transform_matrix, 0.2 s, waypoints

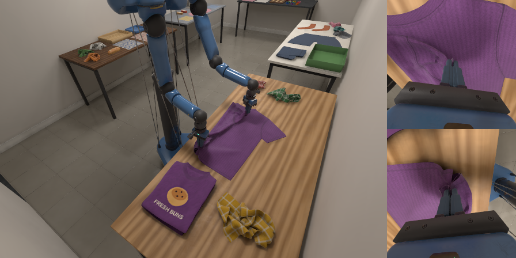R 411 -319 874, 0 0 -100, -100 0 0, 6. L 542 143 873, 0 0 -100, 88 -47 0, 3. Base. Camera 858 -1035 1798, -41 60 -68, 84 54 -4
right matrix: 0.000 -1.000 -0.004 0.411 -1.000 0.000 -0.001 -0.319 0.001 0.004 -1.000 0.874; gripper: 0.006
left matrix: 0.469 0.883 0.001 0.542 0.883 -0.469 -0.001 0.143 -0.001 0.001 -1.000 0.873; gripper: 0.003
base: 0.000 0.000 0.000

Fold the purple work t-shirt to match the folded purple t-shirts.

right matrix: -0.001 -1.000 -0.004 0.411 -1.000 0.001 -0.001 -0.319 0.001 0.004 -1.000 0.867; gripper: 0.007
left matrix: 0.470 0.883 0.001 0.542 0.883 -0.470 -0.001 0.143 -0.001 0.001 -1.000 0.873; gripper: 0.000
